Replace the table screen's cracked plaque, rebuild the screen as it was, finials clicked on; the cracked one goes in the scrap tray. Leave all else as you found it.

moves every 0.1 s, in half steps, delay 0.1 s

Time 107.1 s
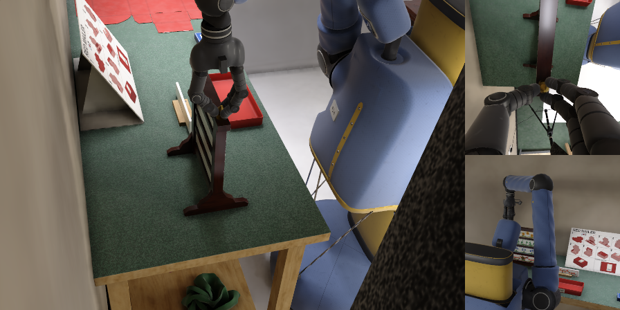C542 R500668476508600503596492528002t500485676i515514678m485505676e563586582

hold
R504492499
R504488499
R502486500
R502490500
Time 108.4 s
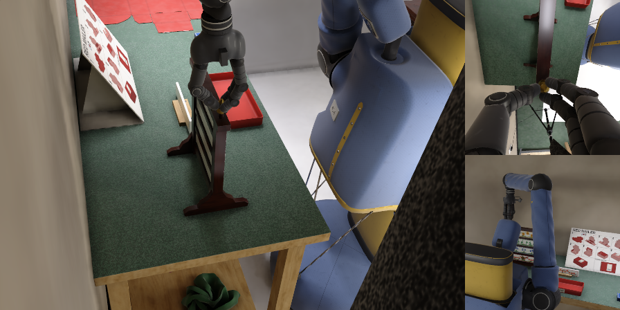C542 R500664476508600503596492528001t500486676i515514678m485505677e565586582

R491482506t500506498i500492497m500502500
R471482517t500504499i500493498m500503501
R451490528t500503499
R431508538i500494498m500503502
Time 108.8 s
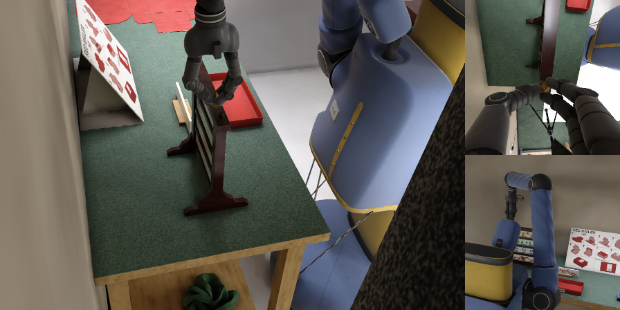C542 R495661479508600503596492528002t500485676i515514678m485506677e565585582

R420526545t500502499m500503501
R420542547
R424550546t500502499
R428558545t500502499i500495498
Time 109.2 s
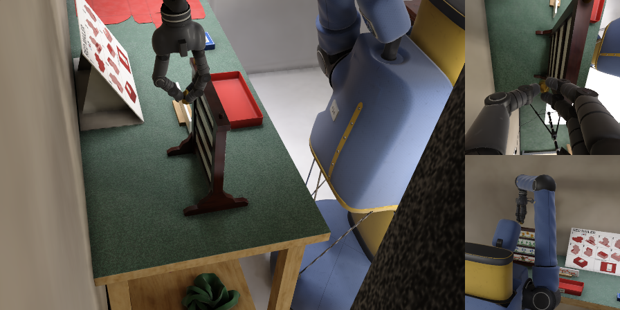C542 R477668489508600503596491528004t500485676i515514678m485507678e558587583

R434564542
R437570539e438522508
R439572539e425528513
R440576541e422534516
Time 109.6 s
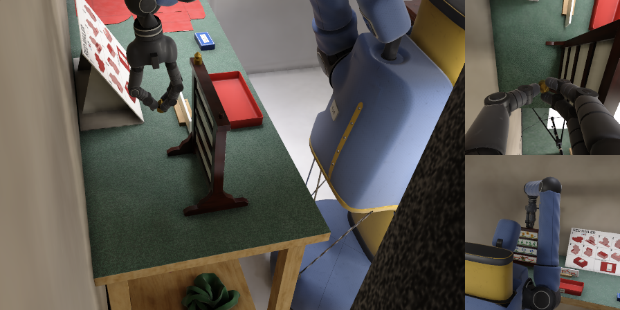C542 R462683498508600502596491528004t500484676i515514678m485508677e547590586

R443576538e420538518
R446578535t500502499e413544522
R448582532e409552525
R450584532e406560528
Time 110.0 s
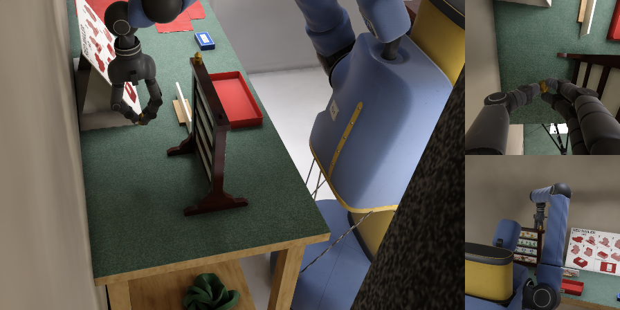C542 R450699506508600502596492528004t500484676i515514678m485508678e529598591

R452584532e404566530
R456586531500500502500e403572535
R461588527e407578534
R466582522e424570526
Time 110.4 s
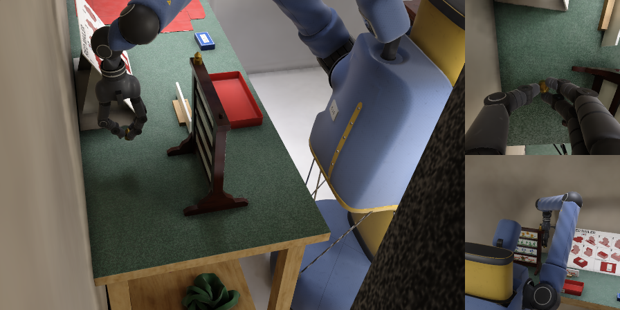C542 R438721515508600502596492528004t500484676i515514678m485508678e508612599

R473574516e433566522
R484560512e448556516
R493550506e467538508
R500532500
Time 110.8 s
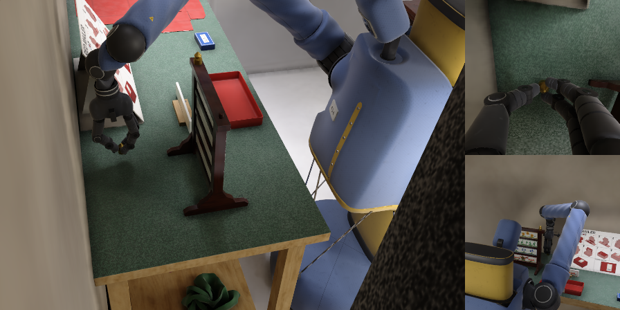C542 R432738518508600502596492528004t500484676i515514678m485508678e494626605

R502516500
R502506500
hold
hold
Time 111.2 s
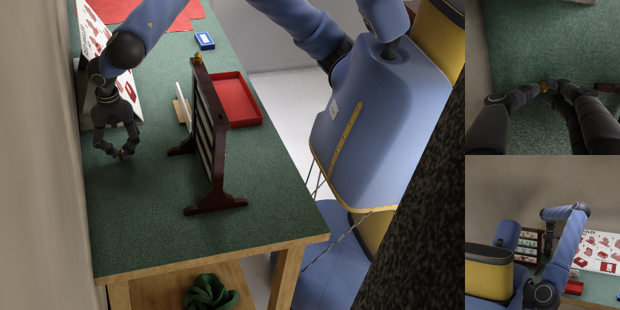C542 R432742518508600502596492528004t500484676i515514678m485508678e491629606

hold
hold
hold
R502496498
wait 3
R502500498
R502504498
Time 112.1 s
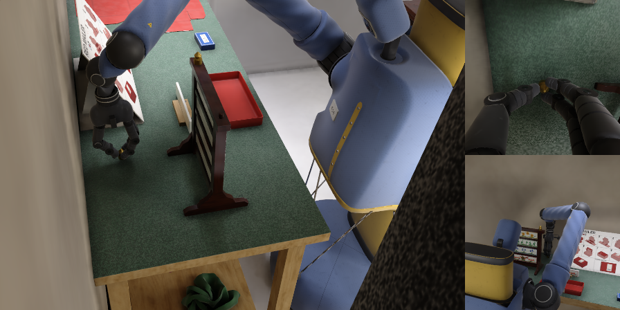C542 R432741518507600502596492528004t500484676i515514678m485508678e491629606

R503506497
R503506497
R503506497
R503504497
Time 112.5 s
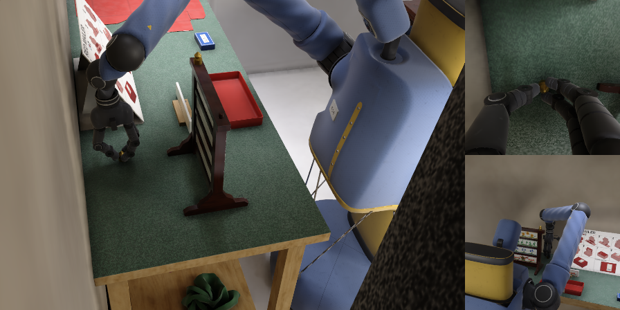C542 R432743518507600502596492528004t500484676i515514678m485508678e491630606

R502502498
R502502500
R502502500
R502502500
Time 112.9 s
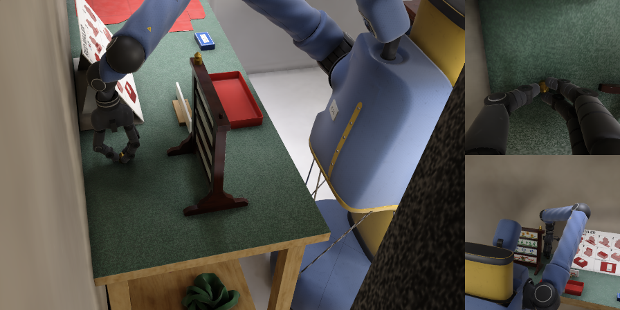C542 R432745518507600502596492528004t500484676i515514678m485508678e490630606

R502502500
R502496500
hold
R503498497
hold
